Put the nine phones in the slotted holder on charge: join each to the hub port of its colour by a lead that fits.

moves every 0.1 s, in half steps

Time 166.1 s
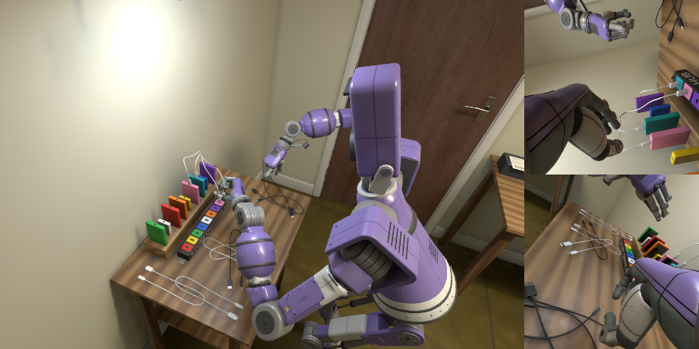C541 R532732510498600497432496426013t517527606i517567608m507544574r490540566e617665533 L481703456418536544460518410015t515468624i524438625m506438625r490460566e526718351

L566512463
L548510472
L525506485
L507502496
hold
hold
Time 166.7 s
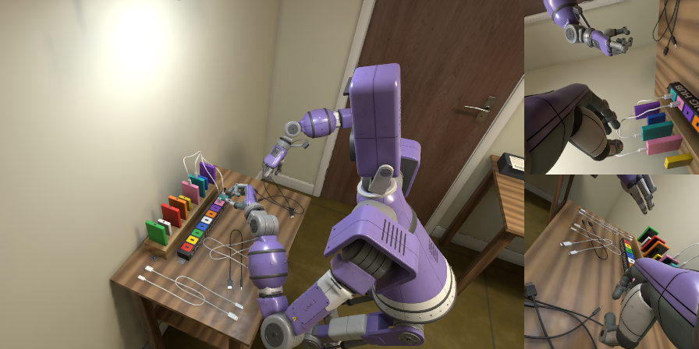C541 R532732510498600497432497426013t517527606i517567608m507544574r490540566e617665533 L489705452418536544460518410015t515468624i524438625m506438625r490460566e533722344

L500500500
hold
B500503500
B500509500
B500517500
B500524500
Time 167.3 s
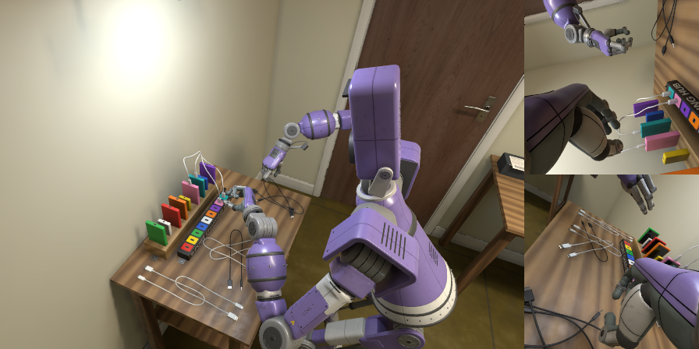C541 R530732506498600497432496426013t517527606i517567608m507544574r490540566e616665530 L488705448418536544460518410015t515468624i524438625m506438625r490460566e532722341

B500529500
B500533500
B500535500
B499536500
B499536500
